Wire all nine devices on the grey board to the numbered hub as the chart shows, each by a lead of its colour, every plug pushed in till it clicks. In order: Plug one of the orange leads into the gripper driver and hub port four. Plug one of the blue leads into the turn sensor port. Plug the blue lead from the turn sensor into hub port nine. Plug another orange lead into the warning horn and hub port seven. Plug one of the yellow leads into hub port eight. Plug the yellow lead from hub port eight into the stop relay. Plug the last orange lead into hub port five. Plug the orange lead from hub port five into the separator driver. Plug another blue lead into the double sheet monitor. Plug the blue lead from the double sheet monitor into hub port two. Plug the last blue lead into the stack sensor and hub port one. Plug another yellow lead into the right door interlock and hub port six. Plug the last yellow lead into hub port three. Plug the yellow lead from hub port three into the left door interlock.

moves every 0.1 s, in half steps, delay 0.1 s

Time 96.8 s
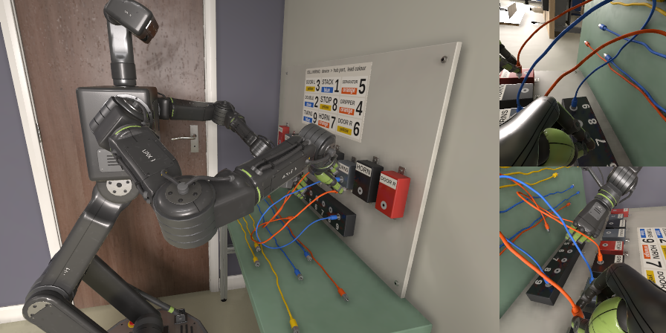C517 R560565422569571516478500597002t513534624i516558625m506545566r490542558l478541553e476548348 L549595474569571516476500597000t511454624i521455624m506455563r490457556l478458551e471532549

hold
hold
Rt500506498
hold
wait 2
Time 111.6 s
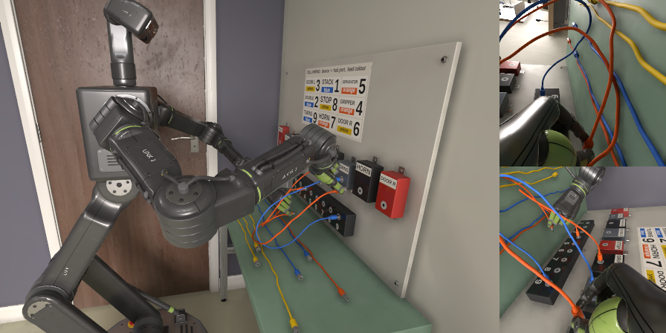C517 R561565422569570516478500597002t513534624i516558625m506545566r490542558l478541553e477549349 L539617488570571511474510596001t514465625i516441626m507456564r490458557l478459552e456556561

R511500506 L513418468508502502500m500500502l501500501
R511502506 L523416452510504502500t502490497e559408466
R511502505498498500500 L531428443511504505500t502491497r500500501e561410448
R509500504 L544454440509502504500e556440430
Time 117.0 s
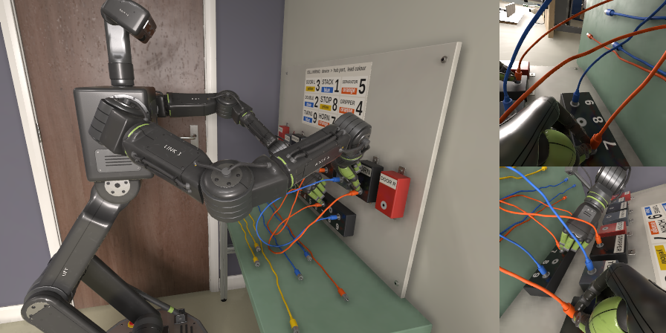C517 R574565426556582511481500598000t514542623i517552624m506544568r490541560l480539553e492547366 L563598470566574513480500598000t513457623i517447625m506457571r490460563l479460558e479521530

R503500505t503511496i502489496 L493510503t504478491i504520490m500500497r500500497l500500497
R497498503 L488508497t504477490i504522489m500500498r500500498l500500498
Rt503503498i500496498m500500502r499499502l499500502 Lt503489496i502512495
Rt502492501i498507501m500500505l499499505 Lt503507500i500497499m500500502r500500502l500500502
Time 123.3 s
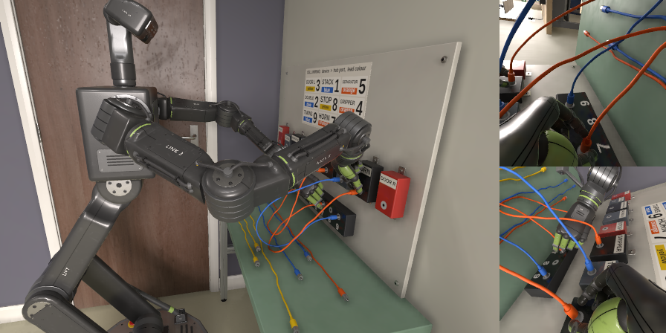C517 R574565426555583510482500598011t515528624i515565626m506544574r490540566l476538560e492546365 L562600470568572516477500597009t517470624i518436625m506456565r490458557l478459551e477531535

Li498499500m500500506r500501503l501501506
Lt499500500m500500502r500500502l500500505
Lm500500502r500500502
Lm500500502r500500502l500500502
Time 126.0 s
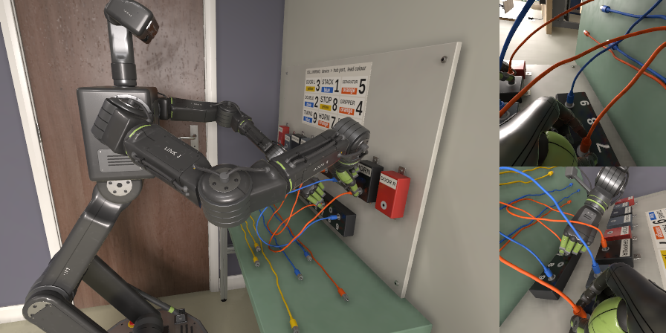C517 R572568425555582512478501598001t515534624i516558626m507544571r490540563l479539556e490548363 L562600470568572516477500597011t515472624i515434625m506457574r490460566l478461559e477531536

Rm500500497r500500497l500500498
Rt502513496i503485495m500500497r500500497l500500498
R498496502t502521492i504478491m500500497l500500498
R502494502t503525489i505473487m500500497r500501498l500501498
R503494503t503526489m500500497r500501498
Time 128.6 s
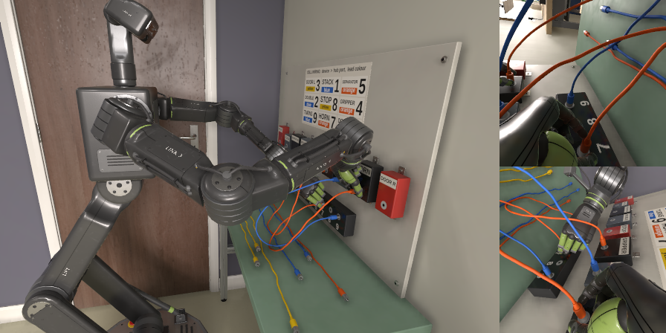C517 R573568425555582512478501597012t515528624i515566625m507543569r490540563l479539558e491548365 L562600470568572516477500597011t515472624i515434625m506457574r490460566l478461559e477531536

R478486499m500500502r500500502l500500505 L478486497
R468480495l501500500 L471480494
R453478492m499500502 L461474491
R439478489500502500500m499500502l500500497e469490456 L450472487
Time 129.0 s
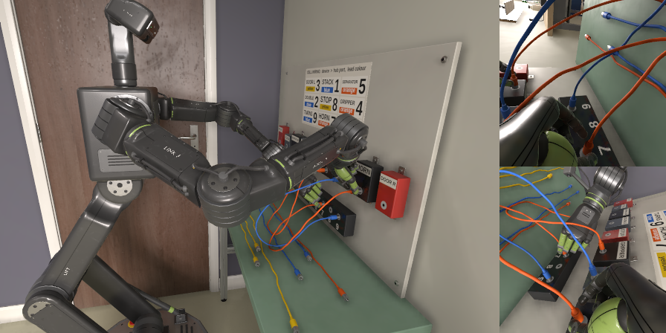C517 R570565425555582512478501597011t515528624i515566626m507543571r490540566l478539563e489547362 L558598469568572516477500597011t515472624i515434625m506457574r490460566l478461559e476531539

R429476487500512498500m500500502l500500498 L438462484500496498500
R427476486500522498500m500500502l500500498 L428458482500490498500
R438484484498530498500m500501502 L430458483500482498500
R452490483499534496500 L436462482500474498500
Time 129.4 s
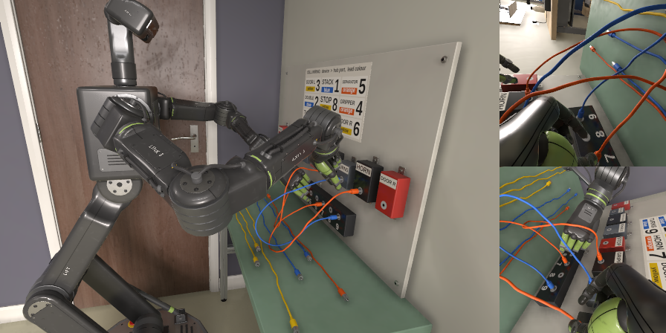C517 R556561422557582507486501599011t515528624i515566626m506543573r490540566l478539560e480545350 L546591466567572518474500597011t515472624i515434625m506457574r490460566l478461559e474532545

R465498480499536496500 L444466484498468498500
R471500475501536496500 L448468485498468498500
R473504472501536494500 L449470489500468498500e514498466
R476506470499536494500 L446472492500468498500e516490465
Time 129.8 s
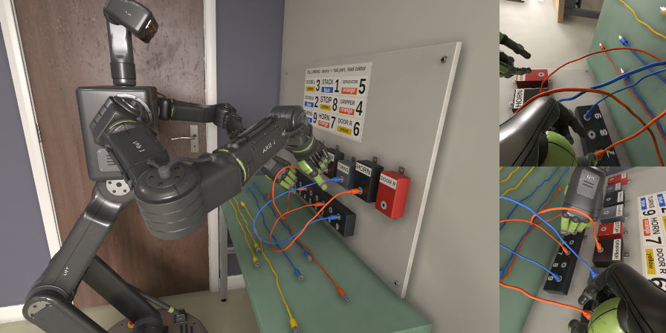C517 R548561416559580491512501599011t515528624i515566626m506543574r490540566l478539560e472541342 L534584463563571531454502589011t515472624i515434625m506457574r490460566l478461559e474534543

R476506468499536496500e475488482 L447478507500468498500e512496472
R476508468499538496500 L450490522500468498500
R480506469499538496500 L459496536500468498500m500500501
R480508469499536496500 L465506546500468498500
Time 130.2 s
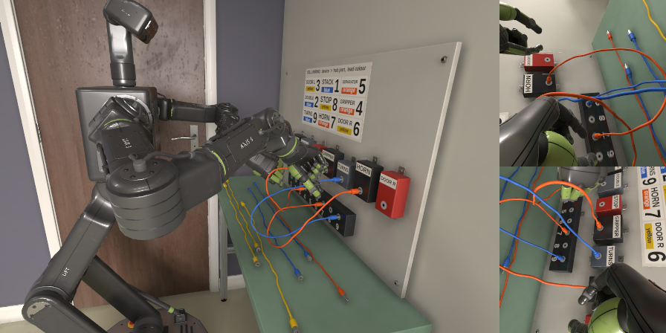C517 R544562408558577475539501592011t515528624i515566626m506544574r490540566l478539560e465538338 L523579464555571545435503576011t515472624i515434625m506457574r490460566l478461559e476534538

R481506467499536494500 L470508551500468498500
R480506469499536494500 L471508549502468498500
R481508467499538496500 L469508548502468498500
R481508467499538496500 L469508548500468498500
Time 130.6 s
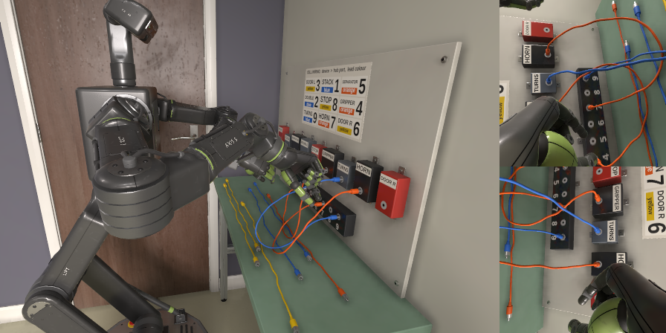C517 R540564401552575460562499578011t515528624i515566626m506544574r490540566l478539560e463537336 L516581475544570556419504558011t515472624i515434625m507457574r490460566l478461559e475537539

R483508468499538496500 L470508551500466498500e497512503
R484506468499536494500 L470508551500466498500
R485508466497536495500 L471508549500468498500
R485508466497536495500 L471508549500470498500e504474501
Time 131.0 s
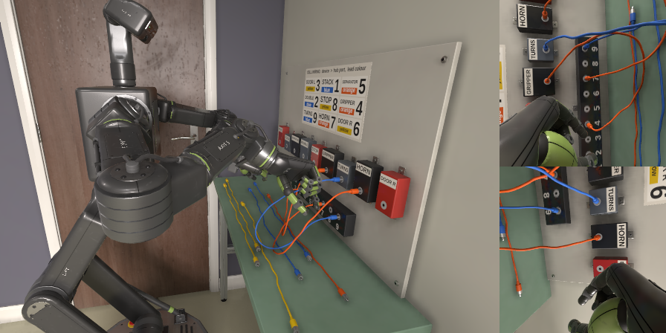C517 R536566393542574447581496558011t515528624i515566626m506544574r490540566l478539560e463539336 L509583486530570565407506537011t515472624i515434625m507457574r490460566l478461559e474540540

R485508468499536496500 L471508549500470498500e516422493
R483508468499538496500 L473506549498468498500e515412487
R479508465499538496500 L472508551498466498500e511426488
R478512460497534495500 L472510551500466498500e506444489
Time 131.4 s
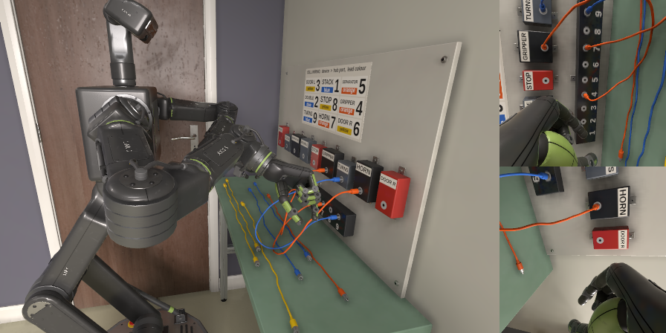C517 R532569385528572437594494534011t515528624i515566626m506544574r490540566l478539560e464542338 L503585496516570570401507515011t515472624i515434625m507457574r490460566l478461559e476530540

R473530447498526498500 L473518547500468500500e504468493
R473544437498516498500 L480524543498468500500e501488494
R476574452498508498500 L486540536498468498500e504508493
R485596476500502500500e485502493 L492550529500468498500e504528491
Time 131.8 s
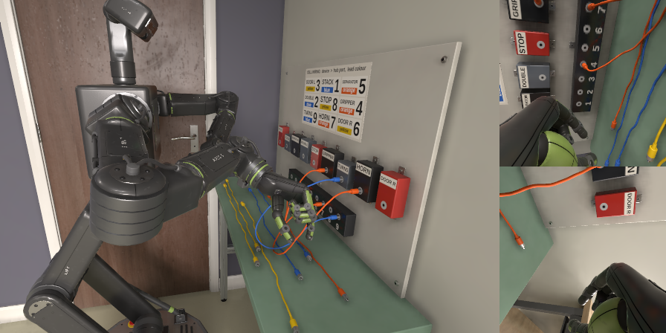C517 R527575373517571432598491515011t515528624i515566626m506544574r490540566l478539560e459538335 L498589507500570572401509491011t515472624i515434625m507457574r490460566l478461559e477522538

R496602491e495526503 L498560528500470498500e502540492
R503602495 L499570531500474500500e499550496
R503600497 L497570530498484500500
R503588495 L494564525498494500500
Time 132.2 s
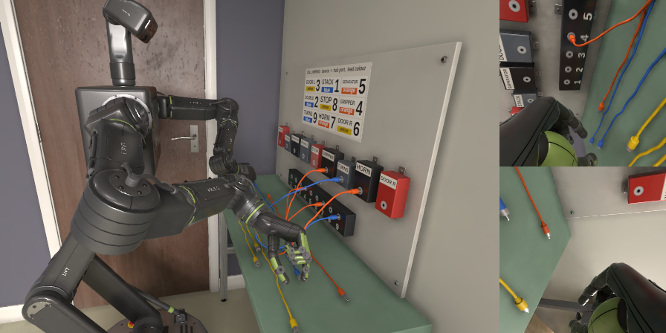C517 R526597369516571432599491514011t515528624i515566626m506544574r490540566l478539560e457543335 L496602513485570570405510470011t515472624i515434625m507457574r490460566l478461559e477530537

R501568496 L494550519500498498500
R498546498 L495534513
R498524500 L498518508
hold
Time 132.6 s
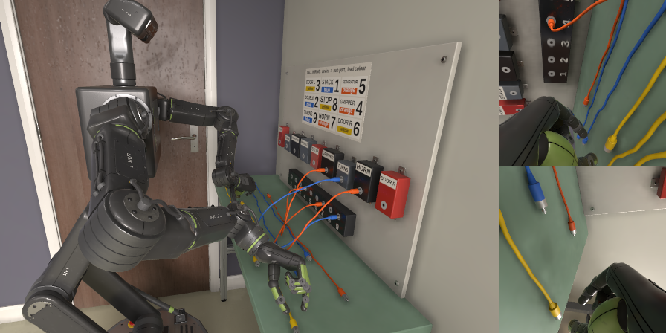C517 R527613368516571432599491514011t515528624i515566626m506544574r490540566l478539560e457551337 L496614517483570569406510466011t515472624i515434625m507457574r490460566l478461559e476537538

hold
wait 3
R500496502
hold
R500496502
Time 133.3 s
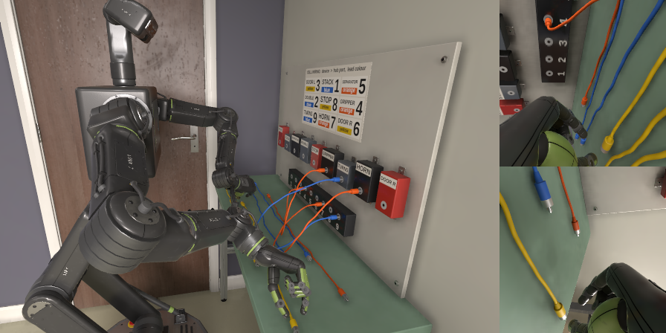C517 R527614368516571432599491514011t515528624i515566626m506544574r490540566l478539560e457551337 L496615517483570569406510467011t515472624i515434625m507457574r490460566l478461559e476538538

hold
hold
L498506502
L500516502498502502500
L500524502
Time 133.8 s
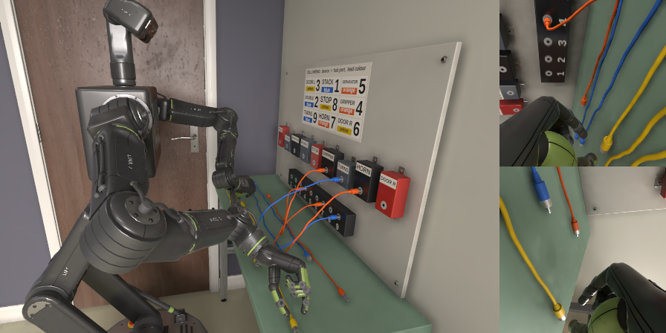C517 R527614368516571432599491514011t515528624i515566626m506544574r490540566l478539560e457551337 L496616517483570569406510467011t515472624i515434625m507457574r490460566l478461559e475538538

R498498502 L500526502
R496508501 L500524502
R496518501498498498500 L502516502e502506490
R498526502 L503510503
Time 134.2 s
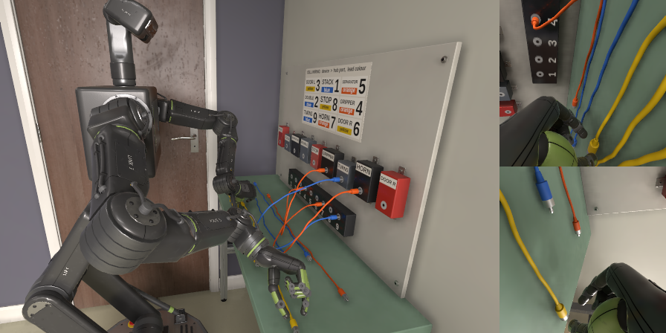C517 R527615368517571432599491515011t515528624i515566626m506544574r490540566l478539560e457552338 L496621517483570569406509467011t515472624i515434625m507457574r490460566l478461559e475542537

R498528502 L505504503
R498524502 L503506505
R497516503 L501506504
R497506503 Lt504496500
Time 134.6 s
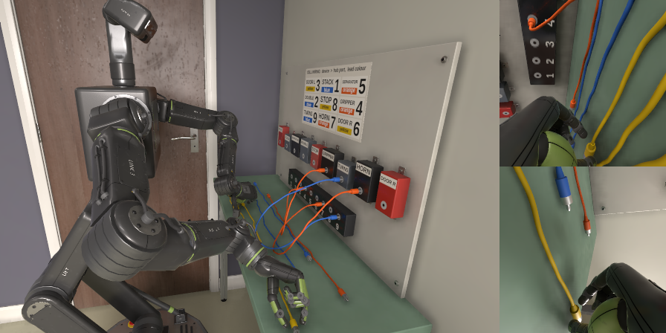C517 R527621368518571431598490515011t515528624i515566626m506544574r490540566l478539560e457555339 L498622517483570569406509467014t512475624i515434625m507457574r490460566l478461559e475542536

L499504506
Rt502504501i500494500 Lt504492500i500504500
hold
Rt502505500i501494500 Lt503498500i500504500
Rt503507500i501493500 Li501505500
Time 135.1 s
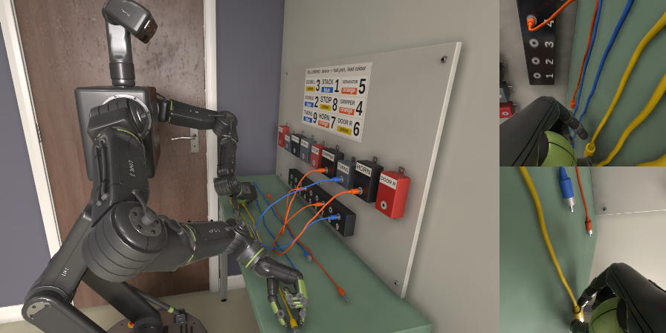C517 R527621368518571431598490515007t513530625i515562626m506544574r490540566l478539560e457556339 L498622517482571569406508467011t511473625i515437625m507457574r490460566l478461559e475542536

Rt503507500i501494500
Rt502503499i500498499 Li500505500
Rt503507497i501494497m500500499 Li500505500
Rt504512496i502489496m500500497r500500497l501500497 Li500505500
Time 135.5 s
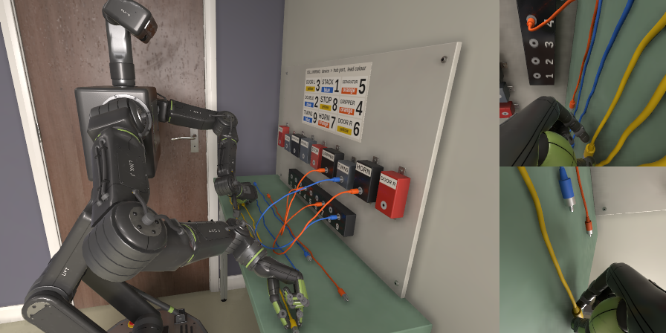C517 R527621368518571431598490515003t512533625i516558626m506544574r490540566l478539560e457556339 L498622517482571569406509467010t511474625i516442625m507457575r490460566l478461559e475542536

Rt504515495i502486495 Li501505500
Rm500500497r500500497 Li501505500
Rm500500497r500500497l501500497 Li501505499
Rm500500497 Li501506498
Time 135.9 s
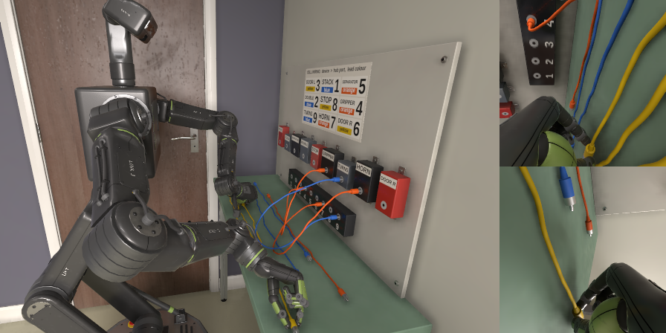C517 R527622368518571431598490515001t513534624i516557625m506544572r490540563l479539557e457556339 L498623517482571569406509467007t511474625i517447626m507457575r490460566l478461559e475542536

Rm500500497r500500497 Lt505490498i501505498m500500499
Rm500500497r500501497l500500498 Lt505483497i502510496m500500497r500500497l501500498
Lt505479496i502513495
Rm500500497r500501498l500501498 L497504505m500500497r500500497l501500497
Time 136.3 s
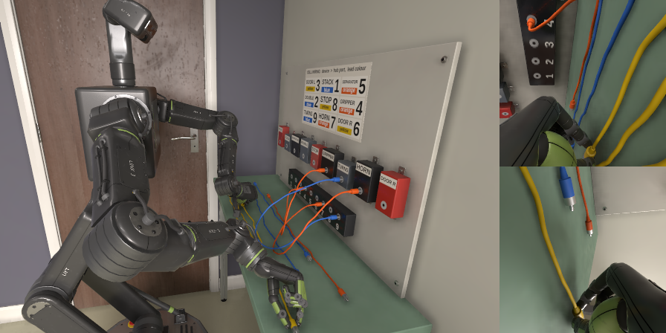C517 R527622368518571431598490515001t513534624i516557625m506544568r490540560l479539554e457556339 L498622517483571569406509467005t511475625i518452624m507457573r490460565l479461559e475542536

Rt503510497i501491497m500500497r500501498l500501498 Lt506479495m500500497r500500497
Rt503506499i501494499l500501499 Li501513494m500500497r500500497l500500498
Rr499502500l500501500 Lm500500497r500500497l500500498
Ri501494498m500500501
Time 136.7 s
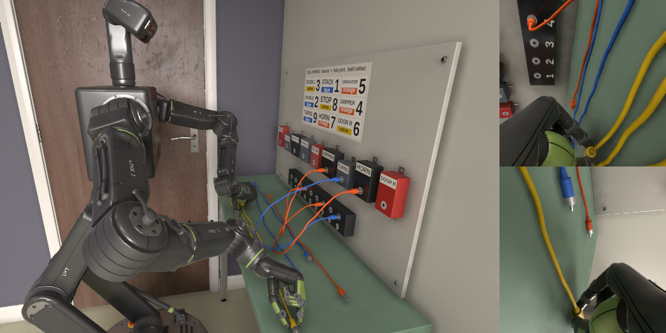C517 R527622368518571431598490515002t513534624i516558626m506544565r490541557l479540552e457556339 L498623517483571569406509467003t509473625i518452625m507457569r490460561l479461556e475542536

R498496502t503508498i501492497m500500501r500501501 L497498505m500500497r500499497l500499498
R498492502t503510497i501491496 L497492503
R499486504t503509498i501493498m500501499r500500499l500500499 L498486502m500500497r500499498l500499498
R497478505t502507498i501494498l501500500 L497478497
